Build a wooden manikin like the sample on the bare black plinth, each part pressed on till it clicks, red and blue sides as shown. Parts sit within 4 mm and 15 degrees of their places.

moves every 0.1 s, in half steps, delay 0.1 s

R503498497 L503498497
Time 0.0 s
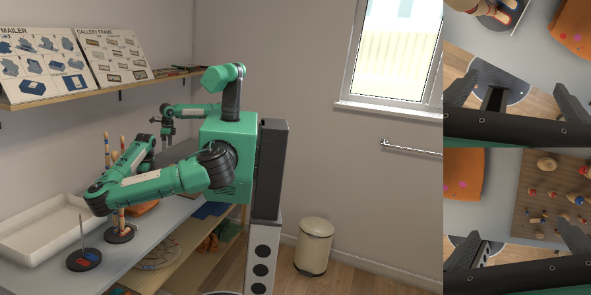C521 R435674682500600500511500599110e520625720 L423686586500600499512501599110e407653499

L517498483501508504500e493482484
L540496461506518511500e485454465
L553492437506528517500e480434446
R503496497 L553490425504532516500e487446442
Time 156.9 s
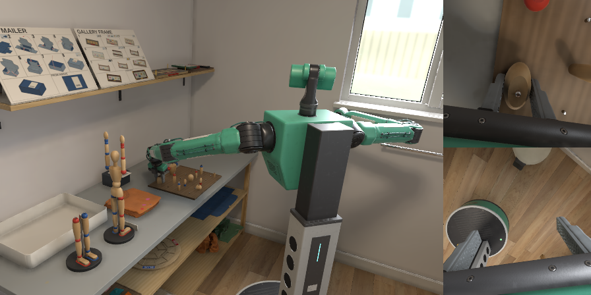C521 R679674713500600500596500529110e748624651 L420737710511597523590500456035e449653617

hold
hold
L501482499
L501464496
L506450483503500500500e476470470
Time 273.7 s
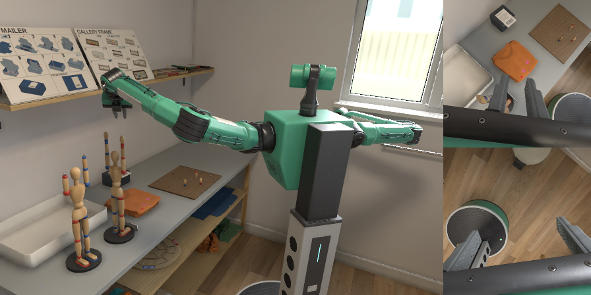C521 R679674713501600500596500529110e748625651 L401605590492578562599500513024e478585504

L555538595506502500500
L553542594e483496514
L555544592503504500500e480490520
L555548589503506500500
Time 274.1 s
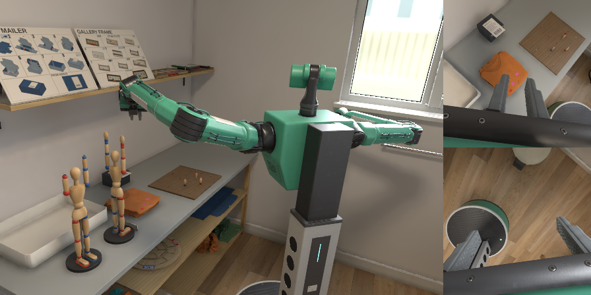C521 R679674713501600500596500529110e748625651 L411611608492577564599500513024e476585506

L553552588503506500500
L552554586501506499500
L551558585500506500500
L549562581500508500500
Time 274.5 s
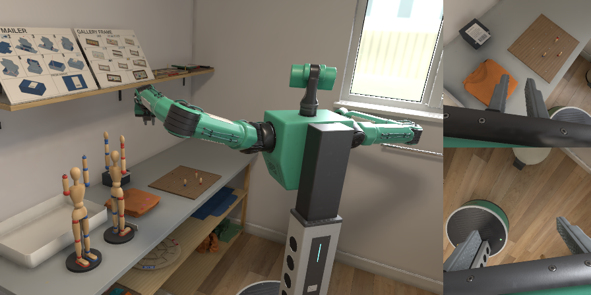C521 R679674713501600500596500529110e748625651 L423624630494576564600500509024e469584513

L549564578500508500500e455500554
L546566575497510500500e450504561
L545572574496512499500e445514569
L542576574496512499500e442530572
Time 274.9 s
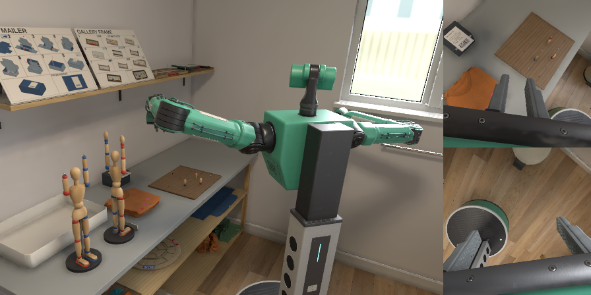C521 R679674713501600500596500529110e748625651 L431635645497577564600500504024e459584524

L539578571494512500500
L539582568493514501500
L535586564493516501500
L534588560493516501500
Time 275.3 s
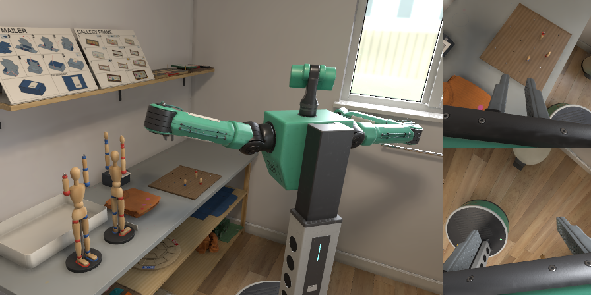C521 R679674713501600500596500529110e748625651 L441654663504580559600500493024e447593539

L531590557493516501500
L530592555492518503500
L527596555489518503500
L524596552489518503500
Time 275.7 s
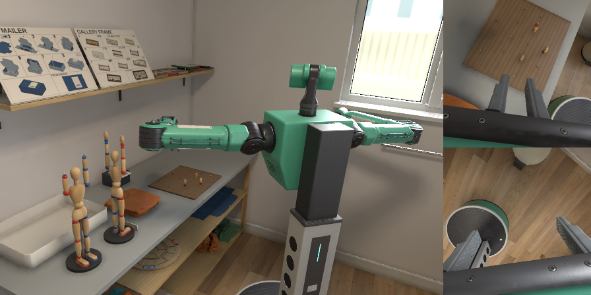C521 R679674713501600500596500529110e748625651 L447674676511584553598500480024e438617554

L524598550490518504500
L522600545490518504500
L520600542490518504500
L518600538490518504500
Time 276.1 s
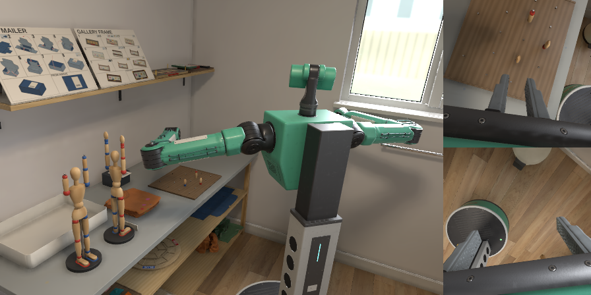C521 R679674713501600500596500529110e748625651 L451692685515588546595500469024e438642569

L515596535493514504500e521564561
L514582528496510504500
L508560520497506503500
L506534509
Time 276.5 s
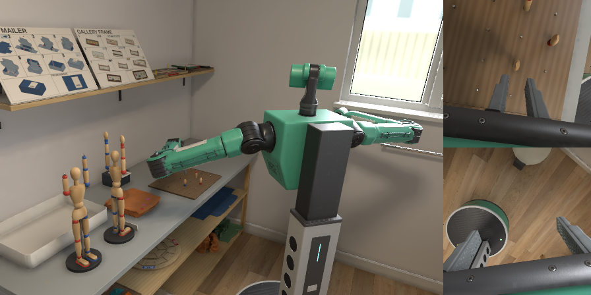C521 R679674713500600500596500529110e748624651 L455715695518591537590500457024e442656581

hold
hold
hold
hold
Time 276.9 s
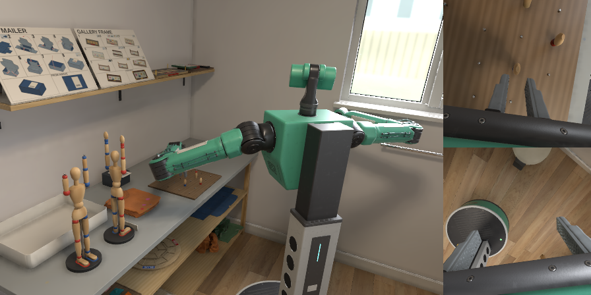C521 R679674713500600500596500529110e748624651 L456720696518591536590500456024e443659584

hold
L506526509
L510552518
L511556520500502500500
L507542516
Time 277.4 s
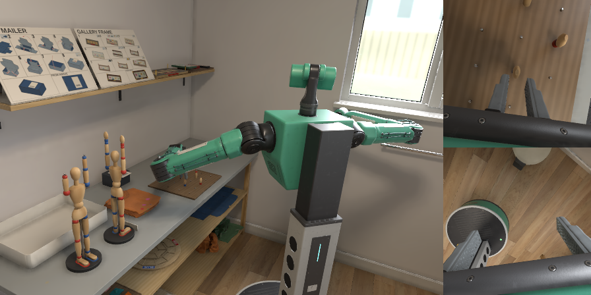C521 R679674713500600500596500529110e748624651 L457724697518591536590499456024e445662586

L506530511
L506524509
hold
hold
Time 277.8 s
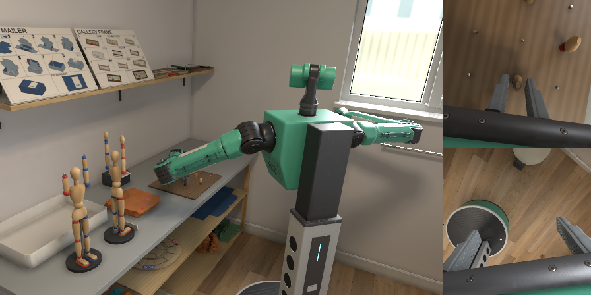C521 R679674713500600500596500529110e748624651 L458732701518591536590499456024e448667590

L500498497
L500498497500500500476
hold
hold
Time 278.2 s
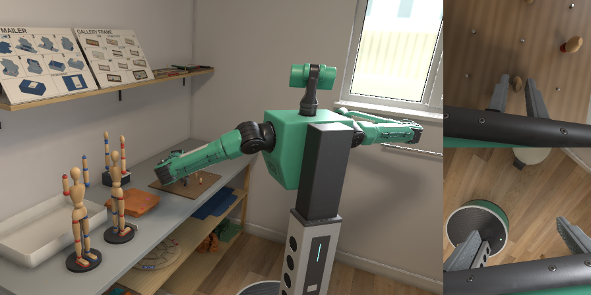C521 R679674713500600500596500529110e748624651 L458734701518591536590500456014e448667590

hold
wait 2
L501484499
L499466499501498501500
L497446497501494501500
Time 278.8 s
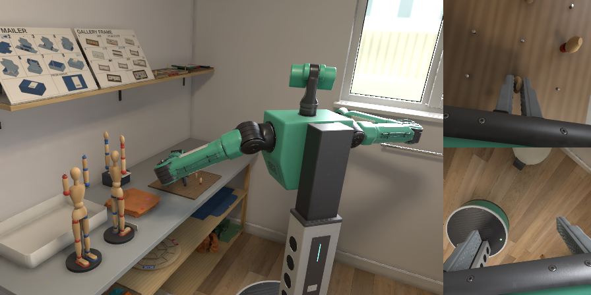C521 R679674713500600500596500529110e748624651 L458733701518591536590499456011e448667590

L494434494501490499500
L489416489503480497500
L483402483506470497500
L480400477506464497500
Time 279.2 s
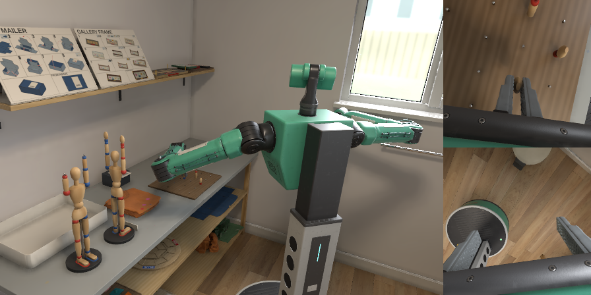C521 R679674713500600500596500529110e748624651 L457719700515591539593500463011e445661586

L480404474504462499500
L482410473504462499500
L480414472506462500500e483448469
L479414467506462500500
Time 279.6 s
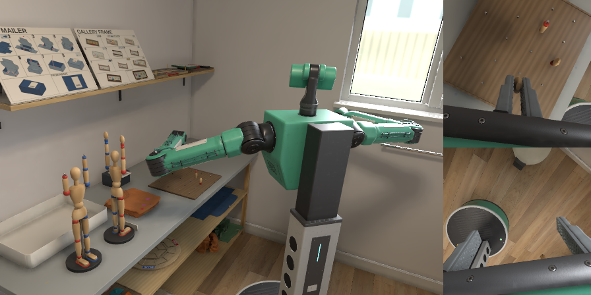C521 R679674713500600500596500529110e748624651 L453699695504589545599500490011e440651578

L480416463504462499500
L480418460504462499500
L480418458503462500500
L482418453501462501500
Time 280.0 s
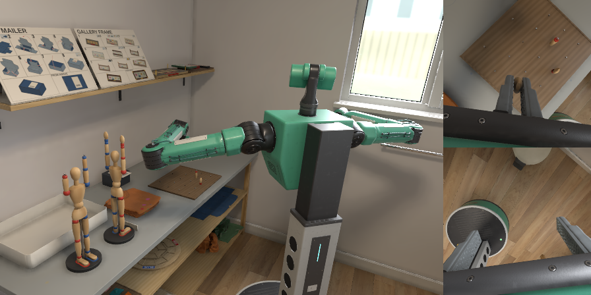C521 R679674713500600500596500529110e748624651 L449682688491588548598500518011e438640571

L483420449501462501500
L483420443503460500500
L483420438501460501500
L483420432500462500500
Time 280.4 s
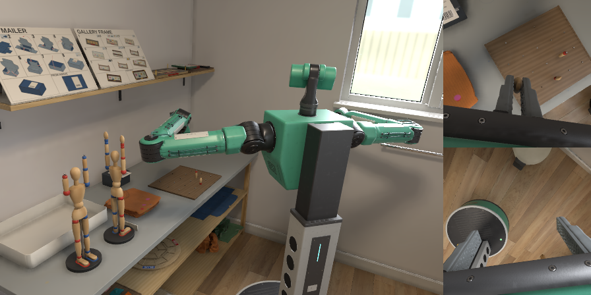C521 R679674713500600500596500529110e748624651 L445667679479587545591500542011e437629563

L486420426499462499500
L488420419499460499500
L488422414499460499500
L489426409497464497500e523436444
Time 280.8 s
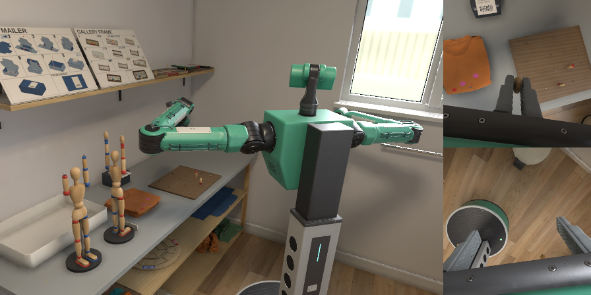C521 R679674713500600500596500529110e748624651 L442648663466587537573500569011e438615554

L489426407497464497500e528438441
L489430404496464496500
L489432401496464496500
L489436401496466496500
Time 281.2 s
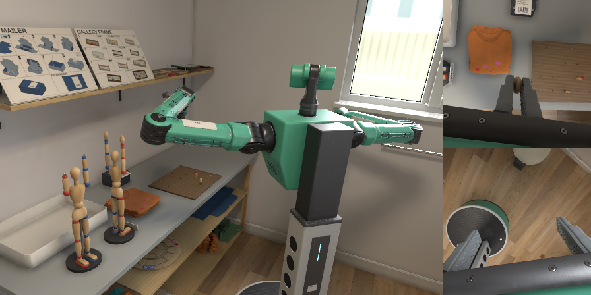C521 R679674713500600500596500529110e748625651 L440633644459588525552500586011e445600540

L488438397497466494500
L486442395497466494500
L485444394499466496500
L482448394497466494500
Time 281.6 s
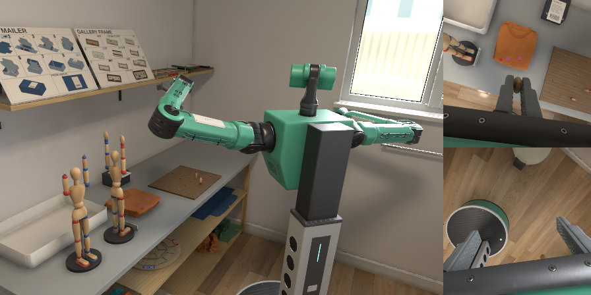C521 R679674713500600500596500529110e748625651 L437620623457590513529500596011e457589525

L478450392497466494500
L475456392499464496500e558486448
L471460391499464496500
L464466392499464496500
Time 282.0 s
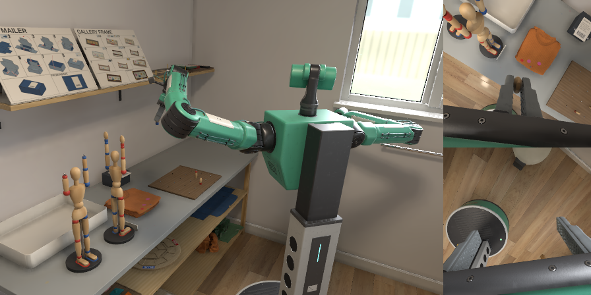C521 R679674713500600500596500529110e748625651 L433610600459591502504500600011e470584511

L458468392499462496500
L452474395500460497500
L445482399499460499500
L439490405500462500500
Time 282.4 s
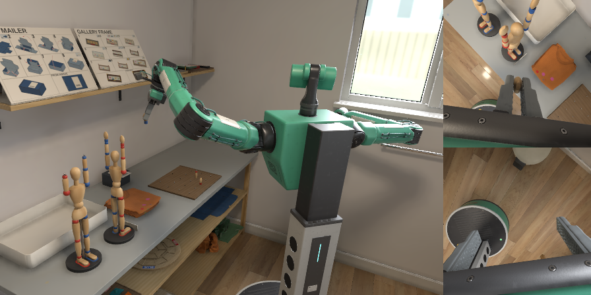C521 R679674713500600500596500529110e748625651 L425603578463593491476500597011e481582503

L432496409500462500500
L428502416499462501500
L422508422497460503500
L418514426497460503500
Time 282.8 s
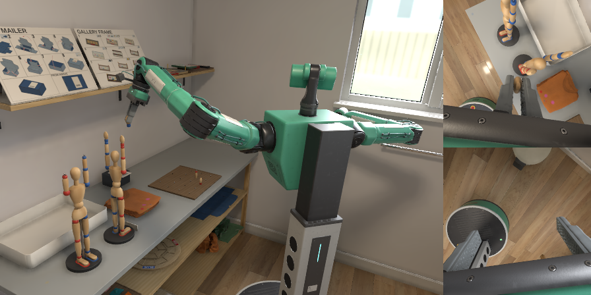C521 R679674713500600500596500529110e748625651 L413602561468593483454500589011e485580502

L415522429497462503500
L413530435496462504500
L411538436496462504500
L421544449496468504500
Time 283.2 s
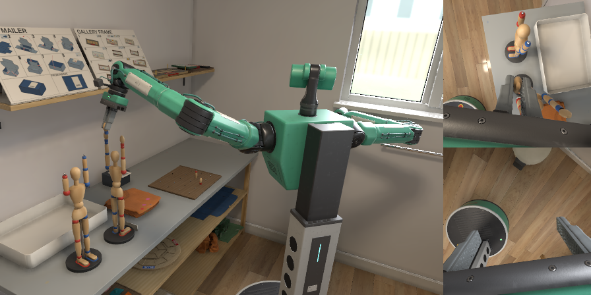C521 R679674713500600500596500529110e748625651 L394607544474592472427501569011e480579506

L431548459496474504500
L452548474497482503500
L472542486499490504500
L489526494
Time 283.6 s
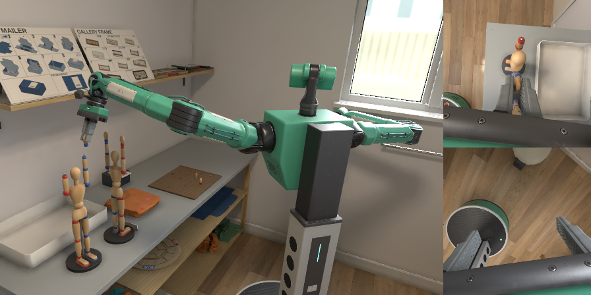C521 R679674713501600500596500529110e748625651 L380616535479591465415501553011e472582511

hold
L503500500500500500500
hold
hold
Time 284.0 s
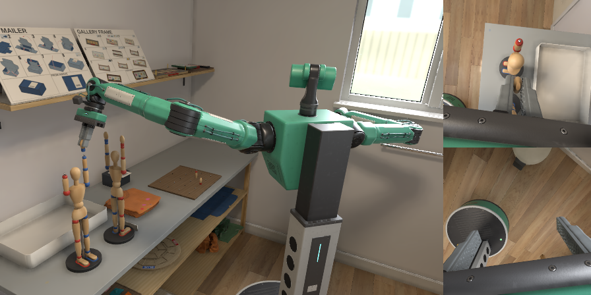C521 R679674713500600500596500529110e748625651 L379620535478591464414500551011e471583511

hold
L503504497
L503510497
L503512497500498500500
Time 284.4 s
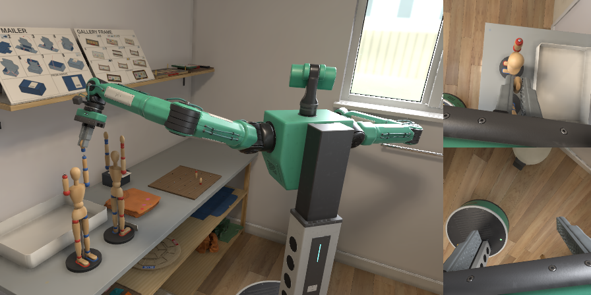C521 R679674713501600500596500529110e748625651 L378620535479591464414500551011e471583511

L501510499
L501508499
L501508499
L501510499
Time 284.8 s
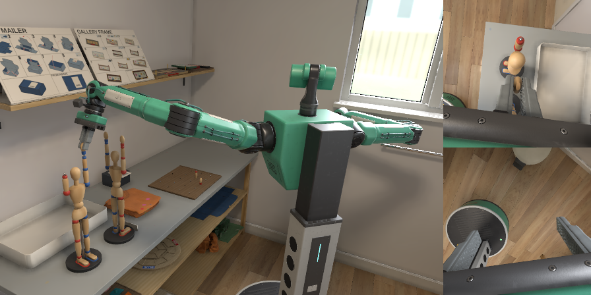C521 R679674713501600500596500529110e748625651 L379623535479591464414500551011e471584511

L501514496
L501518496
L500522494
L497522494
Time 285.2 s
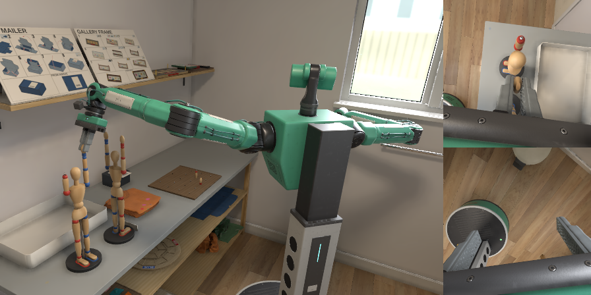C521 R680674713500600500596500529110e748625651 L379625535479591464414500551011e471584510

hold
L494506497
L496494499
L499492499
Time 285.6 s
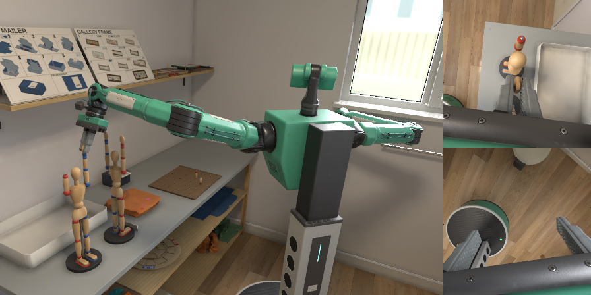C521 R680674713500600500596500529110e748625651 L379625535478591464414499551011e471584511

hold
hold
L501494499
L499498499501500501510
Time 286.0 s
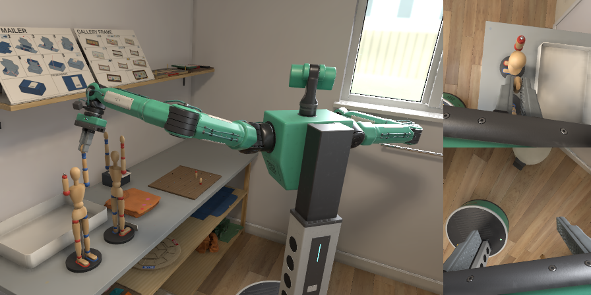C521 R679673713501600500596500529110e748625651 L378625534479591464414501550011e471584511

hold
L501498499
hold
L503496497
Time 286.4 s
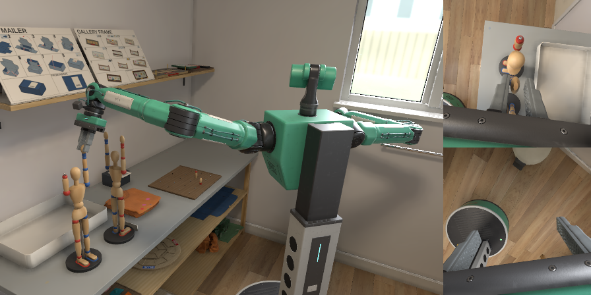C521 R679674713500600500596500529110e748625651 L378625535479591464414500550021e470584511

L507476507
L516452513
L534438509506496497500
L557444497513490493500
